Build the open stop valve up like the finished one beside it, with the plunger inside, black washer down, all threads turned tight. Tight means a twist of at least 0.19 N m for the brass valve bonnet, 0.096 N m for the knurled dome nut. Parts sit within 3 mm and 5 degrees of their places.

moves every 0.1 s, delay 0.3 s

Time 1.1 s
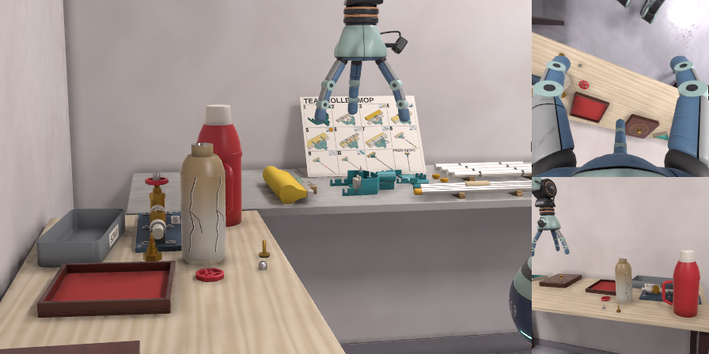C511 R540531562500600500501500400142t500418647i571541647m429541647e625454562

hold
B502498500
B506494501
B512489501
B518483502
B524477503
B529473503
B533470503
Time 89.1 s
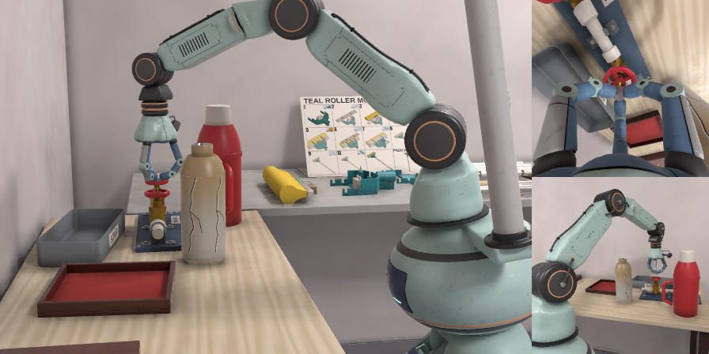C511 R437578648500600500562500422012t500485632i512506632m488506632e515487624

R500504500
R499507500
R499507500
R500505500
R500505500
R500506500
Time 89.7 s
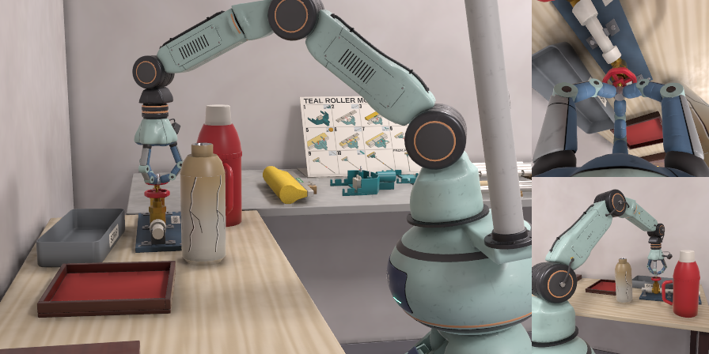C511 R437580648500600500562500422012t500485632i512506632m488506632e515487624

R500506500
R500505500
hold
hold
R500501501500522500500
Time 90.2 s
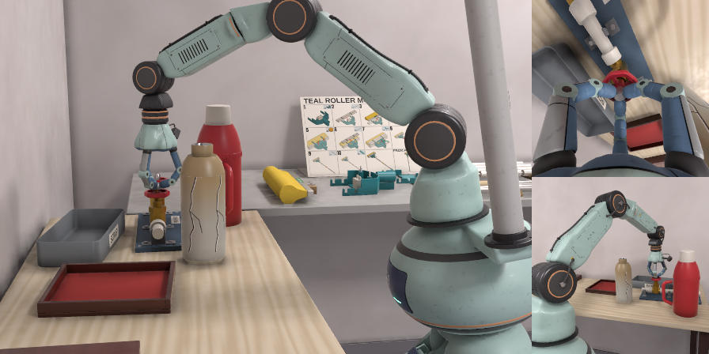C511 R437583648500600500562500422012t500485632i512506632m488507632e514488624

R500501500500545500500
R500501500500554500500
R500501500500554500500
R500501500500553500500
R500501500500554500500
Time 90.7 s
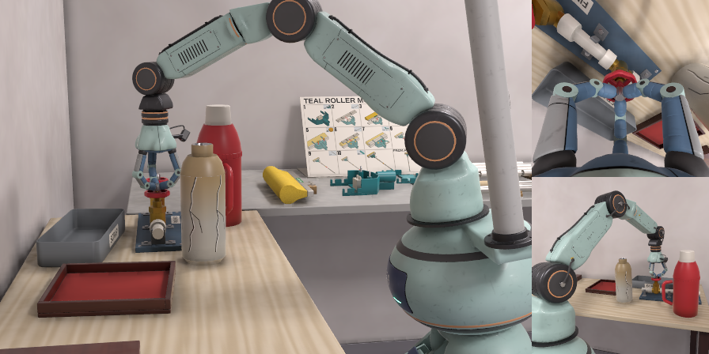C511 R437583648500600500514500401012t500485632i512506632m488507632e514488624

R500501500500554500500
R500501500500553500500
R500501500500554500500
R500501500500554500500
R500501500500554501500
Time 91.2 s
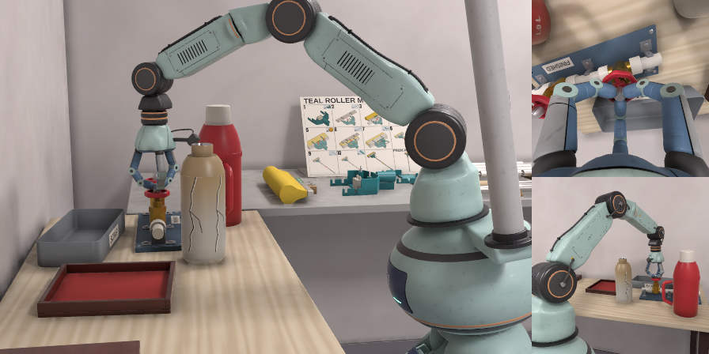C511 R436583648500600500418500443012t500485632i512506632m488507632e514489624

R500501500500553501500
R500501500500553500500
R500501500500554500500
R500501500500553500500
R500501500500554501500
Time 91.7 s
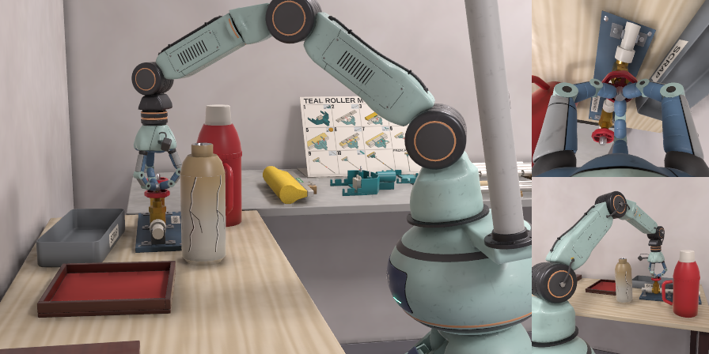C511 R436583648500600500405500530012t500485632i512506632m488507632e513489624

R500501500500554501500
R500501500500554500500
R500501500500553500500
R500501500500554500500
R500501500500553500500
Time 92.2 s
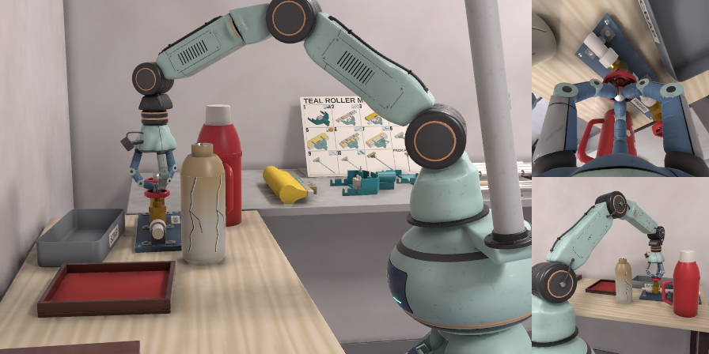C511 R436583648500600500474500597012t500485632i512506632m488507632e514489624

R500501500500554500500
R500500499501554500500
R499500499501554500500
R499501500500553500500
R499501500500550501500
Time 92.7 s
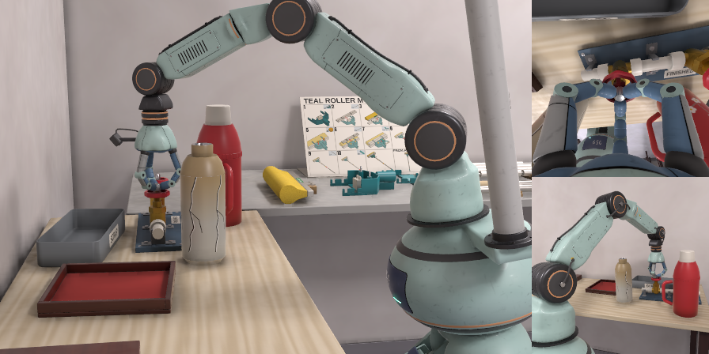C511 R437583648500600500575500566012t500485632i512506632m488507632e514488624

R499501500500531500500
R499501500500511500500
hold
hold
Rt500503498i493496495m506497497
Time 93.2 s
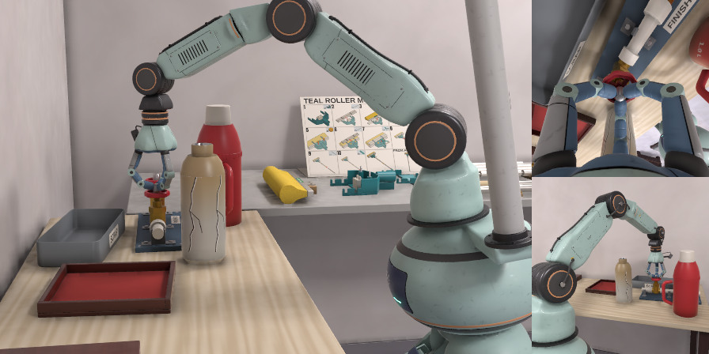C511 R437583648500600500599500514012t500485632i512506632m488507632e514488624

Rt500501499i497499498m502499499
Rt500499500i501500500m499500500
Rt500497500i503501500m497501500
Rt500495501i504502500m496502500
R500500500t500496500
Rt500499500i503502500
hold
R500500500500496500500t500500501
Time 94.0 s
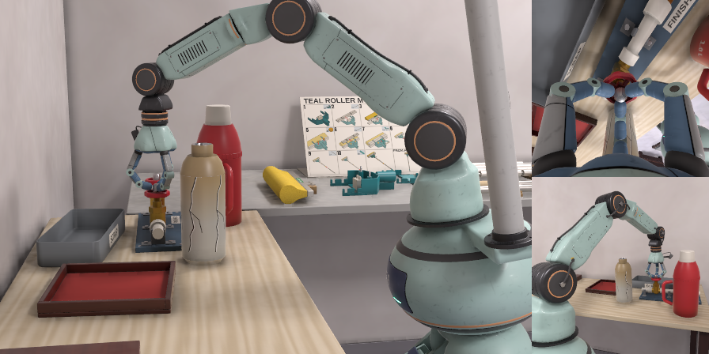C511 R436583648500600500599500514022t500480632i516508632m484509633e514488624

R500500500500478500500
R500500500500458500500m499500500
R500500500500448500500
R500500500500447500500
R500500500500446500500
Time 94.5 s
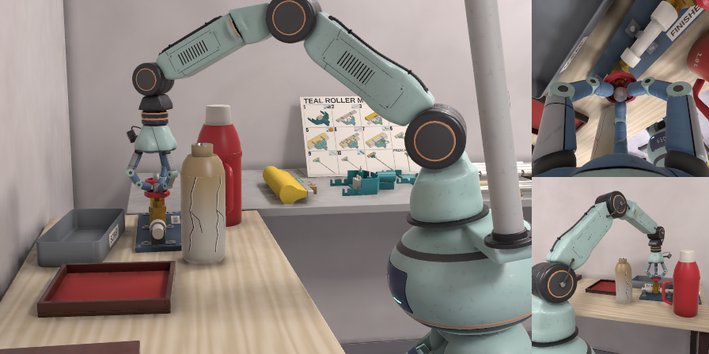C511 R437583648500600500584500554023t500480633i517509632m483510633e514488624

R500499500500447500500
R500499500500447500500
R500500500500447499500
R500500500500447499500
R500500500500447500500
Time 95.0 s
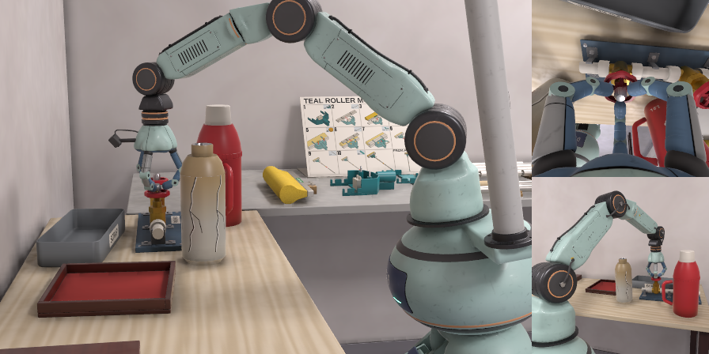C511 R437583648500600500499500600024t500480633i517509632m483510633e514488624

R500500500500446500500
R500500500500446500500
R500500500500447500500
R500499500500447500500
R500499500500447499500
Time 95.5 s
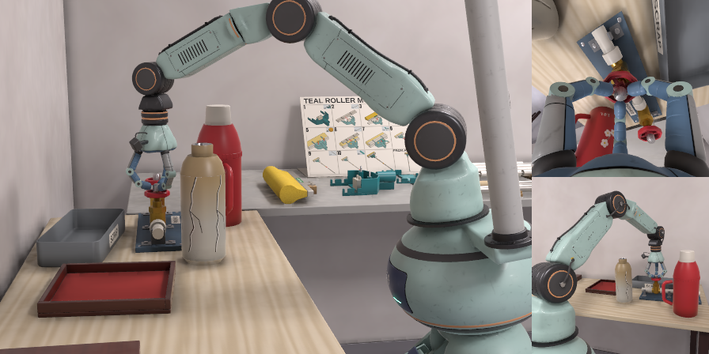C511 R436583648500600500415500552024t500480633i517509632m483510633e514488624

R500500500500447499500
R500501500500447500500
R500500500500446500500
R500499500500446500500
R500500500500446499500
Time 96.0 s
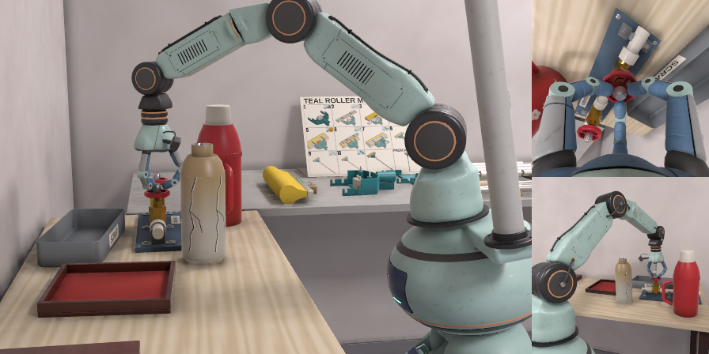C511 R436583648500600500406500466024t500480633i517509632m483510633e514488624

R500500500500446499500
R500500500500446500500
R500500500500446500500
R500500500500447500500
R500500500500447500500
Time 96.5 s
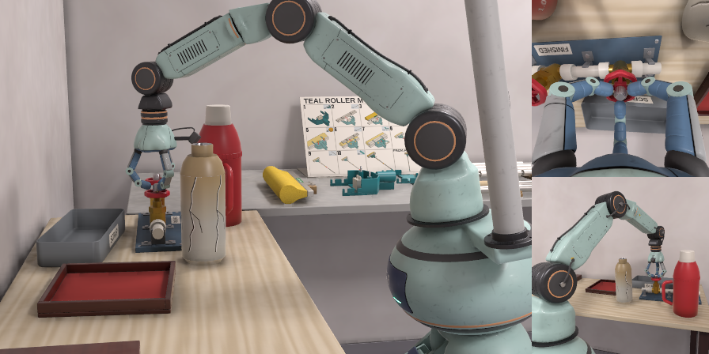C511 R437583648500600500489500401024t500480633i517509632m483510633e514488624

R500499500500450500500
R500499500500469500500
R500500500500489500500
hold
R500500500500500500500
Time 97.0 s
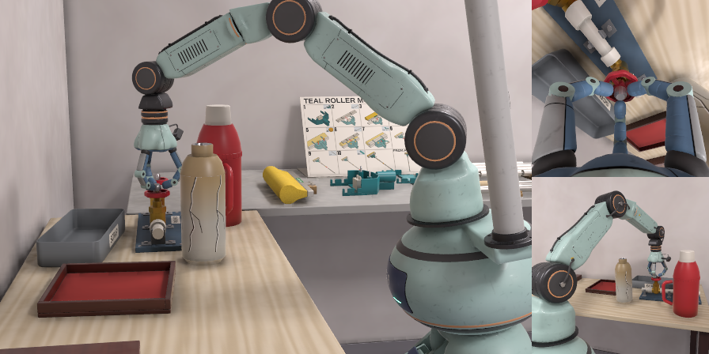C511 R436582648500600500562500421024t500480633i517509632m483510633e514488624

hold
Rt500505500i496498500m505498500
hold
Rt500505500i496498500m505498500
Rt500504500i495498500m505497500
Rt500499500
Rt500501498i498499498m502498498
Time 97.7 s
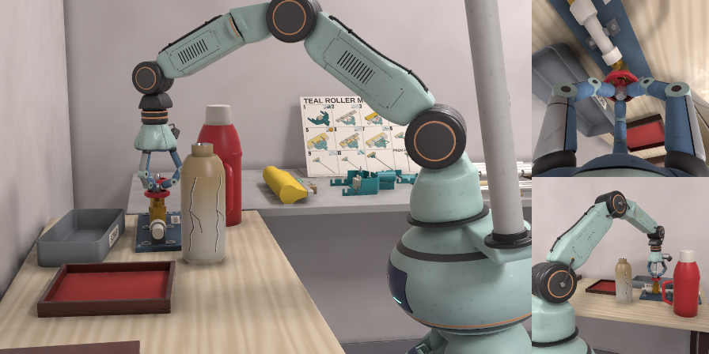C511 R436582648500600500562500422016t500484633i515508633m486508633e514488624

R500501500t500504497i495497496m505497495
Rt500507496i492496494m508495493
R500500500500504500500i492496494
R500500500500522500500m508495494
R500500500500542500500
R500500500500552500500
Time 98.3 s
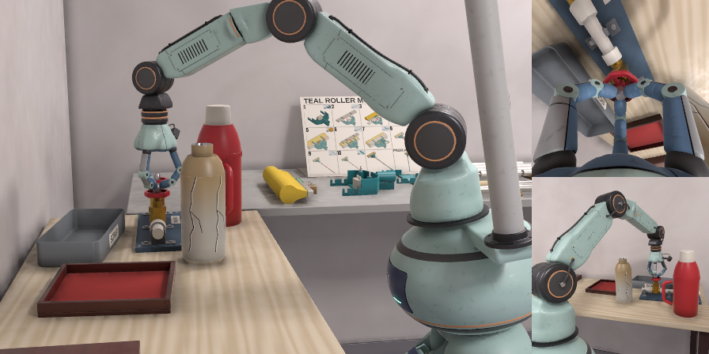C511 R436582648500600500561500421012t500486632i513507632m488507632e514488624

R500500500500554500500
R500500500500554500500
R500500500500553500500
R500500500500554500500
R500500500500554500500
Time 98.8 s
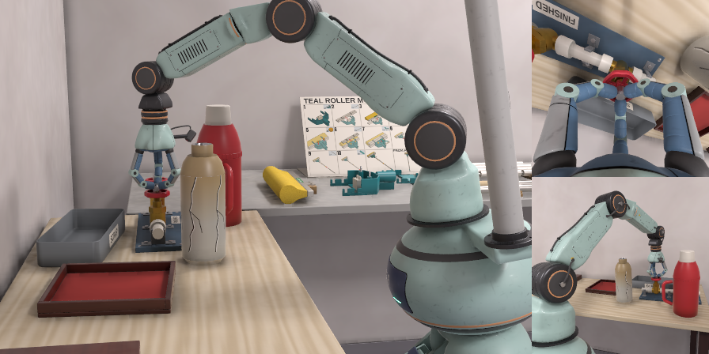C511 R436583648500600500484500401012t500486632i513507632m488507632e514488624

R500500500500554500500
R500500500500553500500
R500500500500553500500
R500500500500553501500
R500500500500554501500
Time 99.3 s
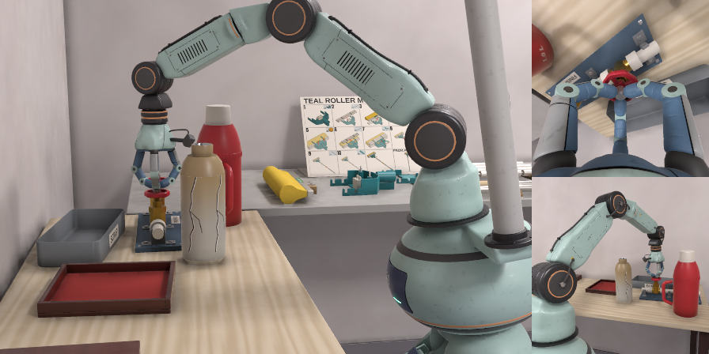C511 R437583648500600500405500470012t500486632i513507632m488507632e514488624

R500500500500554500500
R500500500500553500500
R500500500500554500500
R500500500500553500500
R500500500500553500500
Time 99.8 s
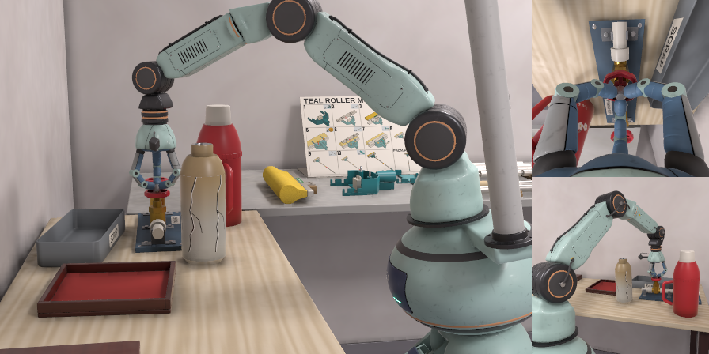C511 R437583648500600500424500565012t500486632i513507632m488507632e514488624

R500500500500553500500
R500500500500554500500
R500500500501554500500
R500500500501553500500
R500500500500553501500
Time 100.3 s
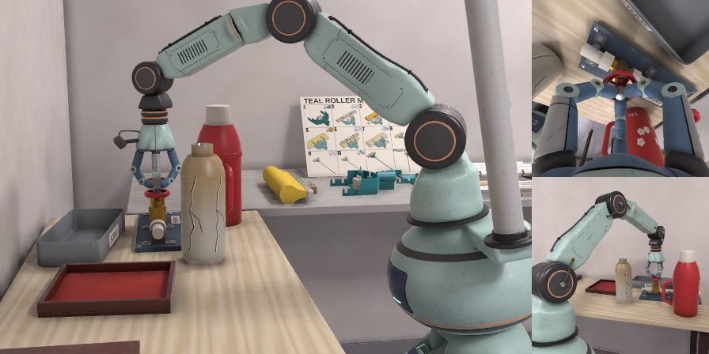C511 R437583648500600499504501600012t500486632i513507632m488507632e514488624

R500500500500554501500
R500500500500554500500
R500500500500550500500
R500500500500530500500
R500500500500511500500
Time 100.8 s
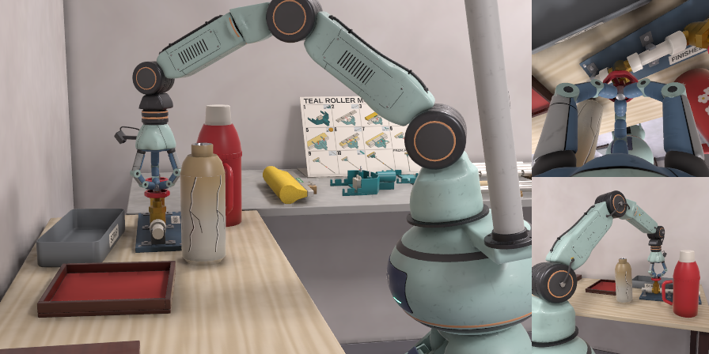C511 R437583648500600500587500549012t500486632i513507632m488507632e514488624

hold
hold
Rt500504498i494497496m506496496
Rt500501500i498499499m502499499
Rt500499500i501501500m499501500
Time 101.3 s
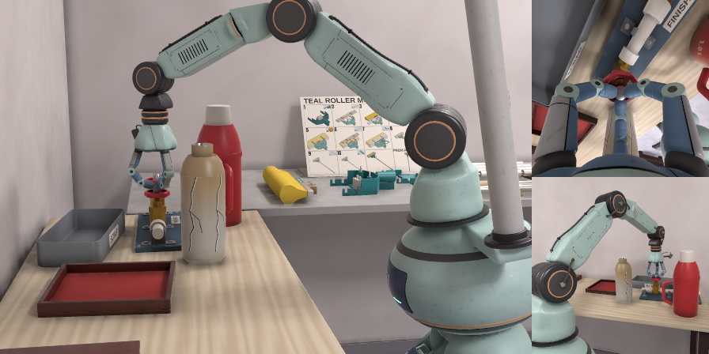C511 R436583648500600500599500514013t500486632i513507632m488507633e514488624

Rt500497500i503502500m497502500
Rt500495500i504502500m496502500
hold
Ri502501500m497501500
Ri501501500m498501500
R500500500500496500500t500499500
R500500500500478500500
R500500500500458500500
